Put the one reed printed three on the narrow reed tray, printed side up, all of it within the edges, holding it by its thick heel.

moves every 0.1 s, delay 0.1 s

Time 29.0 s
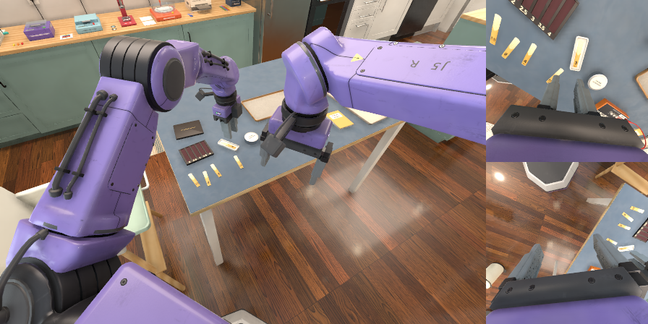C550 R527591318500600500411500545094e576522252 L492630390507600497548499588029e468537319

hold
hold
hold
hold
hold
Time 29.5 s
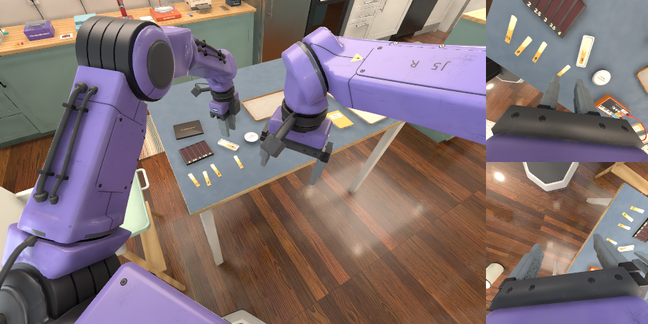C550 R527591318500600500411500545094e576522252 L491627387507600497548500588029e467533317

hold
hold
hold
hold
hold
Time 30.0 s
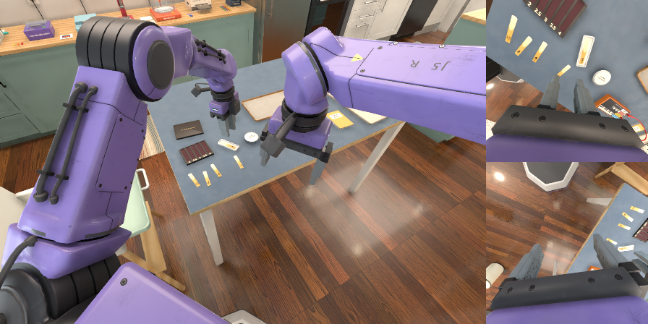C550 R527591318500600500411500545094e576522252 L491627387507600496548500588029e467534317

hold
hold
hold
hold
hold
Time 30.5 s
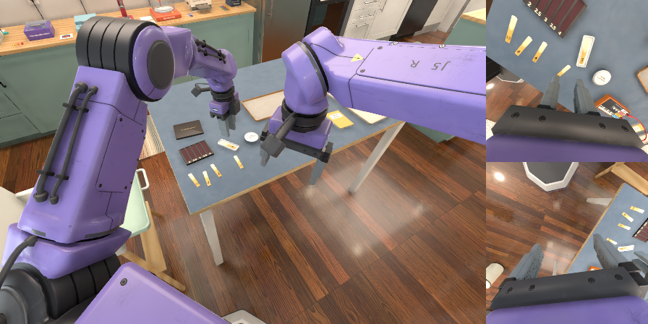C550 R527591318500600500411500545094e576522252 L491627387507600496548500588029e467534317

done
